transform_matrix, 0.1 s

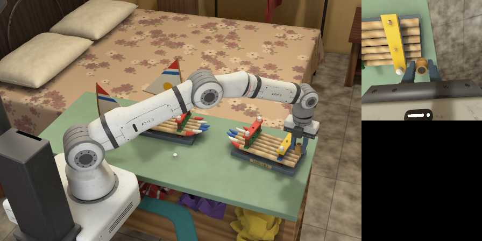R 590 -519 115, 0 0 -100, -4 -100 0, 28. Camera -648 -779 1154, 69 42 -59, 48 -87 -6
matrix: 0.999 -0.043 0.000 0.590 -0.043 -0.999 -0.004 -0.519 0.000 0.004 -1.000 0.115; gripper: 0.028

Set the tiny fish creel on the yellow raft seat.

matrix: 0.999 -0.054 0.000 0.616 -0.054 -0.999 -0.003 -0.487 0.001 0.003 -1.000 0.142; gripper: 0.022
